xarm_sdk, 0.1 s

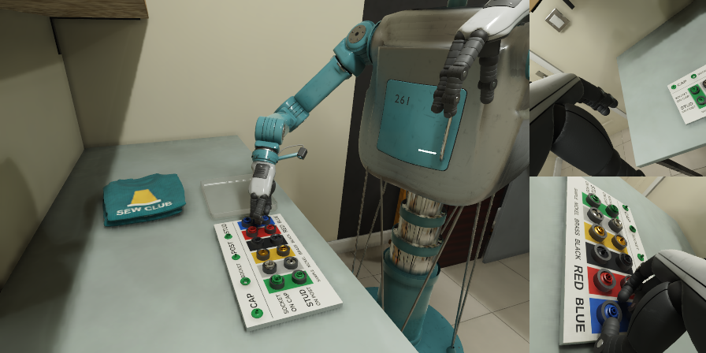R 497 -124 18, 2 3 -100, 78 62 4, 13, tips 18 27 106, 17 68 108, 6 43 73. L 398 222 349, 0 0 -100, -100 0 0, 96, tips 15 12 123, 21 -106 124, 4 -106 125. Base. Camera 866 431 429, -51 -76 -41, -83 56 0
right.set_servo_cartesian([496.8, -124.1, 17.6, 178.0, -0.4, 128.5])
right.set_gripper_position(119)
right.move_thumb(17.9, 27.3, 106.2)
right.move_index(17.5, 68.2, 108.0)
right.move_middle(6.2, 43.4, 72.5)
left.set_servo_cartesian([398.1, 221.6, 349.5, 180.0, 0.0, -90.0])
left.set_gripper_position(850)
left.move_thumb(15.2, 12.0, 123.1)
left.move_index(21.2, -105.7, 124.2)
left.move_middle(4.1, -106.2, 125.3)
base.move(0.0, 0.0, 0.0)

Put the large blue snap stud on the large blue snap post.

right.set_servo_cartesian([496.0, -124.8, 22.1, 177.9, -0.4, 128.8])
right.set_gripper_position(113)
right.move_thumb(16.9, 27.6, 106.4)
right.move_index(17.5, 66.5, 108.0)
right.move_middle(6.3, 43.4, 73.9)
base.move(-0.1, 0.0, 0.0)
